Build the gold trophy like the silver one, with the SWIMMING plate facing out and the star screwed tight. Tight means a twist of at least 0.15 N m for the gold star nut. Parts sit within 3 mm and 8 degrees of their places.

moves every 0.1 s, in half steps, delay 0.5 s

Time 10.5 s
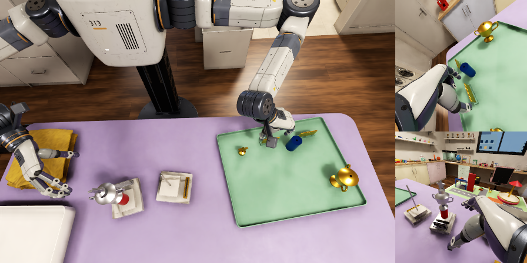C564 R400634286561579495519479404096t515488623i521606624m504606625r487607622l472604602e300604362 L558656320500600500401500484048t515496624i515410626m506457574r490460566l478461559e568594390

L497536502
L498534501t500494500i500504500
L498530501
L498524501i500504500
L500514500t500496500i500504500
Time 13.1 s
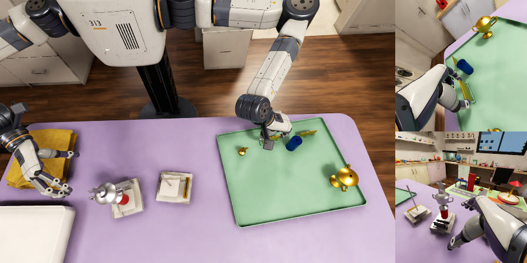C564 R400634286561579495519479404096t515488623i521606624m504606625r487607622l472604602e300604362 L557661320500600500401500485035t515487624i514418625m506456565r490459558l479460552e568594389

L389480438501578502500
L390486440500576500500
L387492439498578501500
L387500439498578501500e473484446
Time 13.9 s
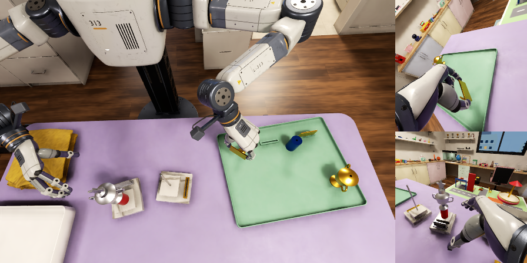C564 R400634286561579495519479404096t515488623i521606624m504606625r487607622l472604602e300604362 L521644301500600501425500566035t515487624i515418625m506455563r490458556l478459551e563588374

L414536451498560501500
L441546467498542501500e475510464
L468552483499522503500
L488542493499508503500
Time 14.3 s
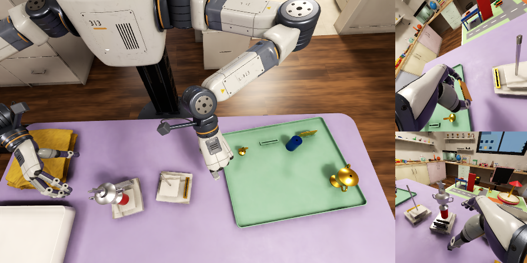C564 R400634286561579495519479404096t515488623i521606624m504606625r487607622l472604602e300604362 L500645289500600501467499594035t515487624i514418625m506455563r490458556l478459551e557585363

hold
L502508499
Lt500477497r500499500
hold
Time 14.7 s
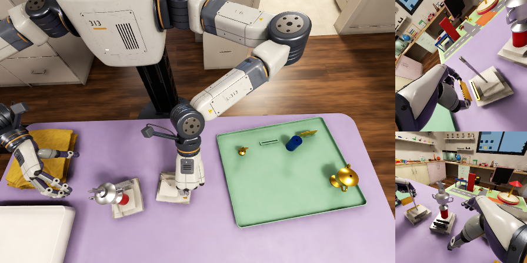C564 R400634286561579495519479404096t515488623i521606624m504606625r487607622l472604602e300604362 L484650281501600501505499600035t515487624i515418625m506455563r490458556l478459551e550587353

hold
hold
hold
L500502500497502499500
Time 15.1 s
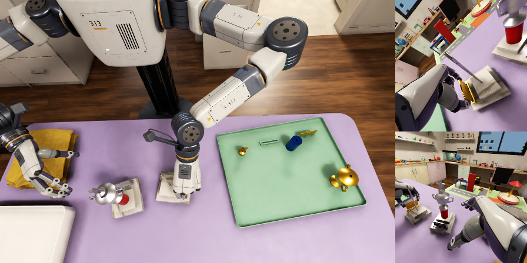C564 R400634286561579495519479404096t515488623i521606624m504606625r487607622l472604602e300604362 L481656279500600501511499599035t515487624i514418625m506455563r490458556l478459551e550588351

L501506502
L501510502
L500510500
L500512500
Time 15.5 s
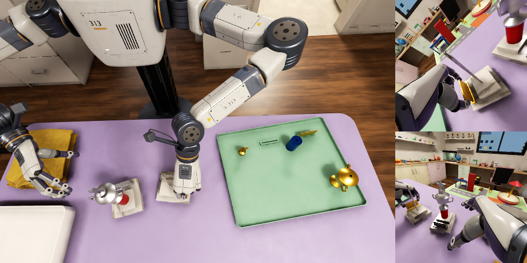C564 R400634286561579495519479404096t515488623i521606624m504606625r487607622l472604602e300604362 L481656279500600501511499599035t513488624i515419625m506455563r490457556l478459551e550589352

L500512500
L500500500
Lt503477496
hold
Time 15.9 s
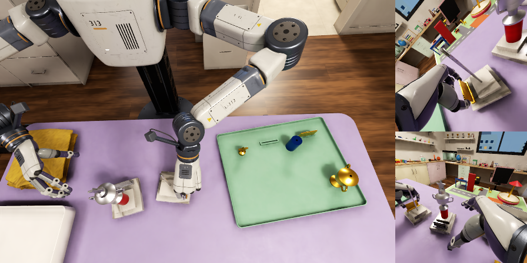C564 R400634286561579495519479404096t515488623i521606624m504606625r487607622l472604602e300604362 L481658279500600499512501599035t513488624i515419625m506455563r490457556l478459551e550589352

hold
hold
hold
hold
